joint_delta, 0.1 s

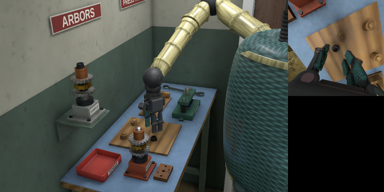R joints 113 16 58 121 97 58 22, 538 73 89, 2 0 -100, 97 -26 2, 49. Torso joints 663. Camera -290 872 774, 67 -61 -42, -68 -73 -3

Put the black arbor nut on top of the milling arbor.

R487493489496482490504500
